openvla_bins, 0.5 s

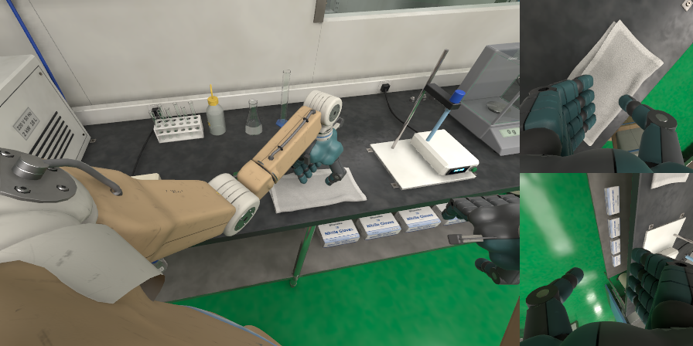R 499 148 551, 28 27 92, -3 -96 29, 88, tips 0 -58 181, 43 55 184, 14 55 184, -14 55 184, -43 55 184. L 198 3 798, 17 62 77, 74 43 -51, 45, tips 0 38 180, 43 -34 183, 14 -34 183, -14 -34 183, -43 -34 183. Camera 689, 0 -66 -75

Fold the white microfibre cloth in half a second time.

127 128 128 128 128 128 145 128 128 128 128 128 128 128 128 128 128 128 128 128 128 128 73 135 125 115 78 80 74 128 134 129 128 126 128 128 126 128 128 126 128 128 126 128
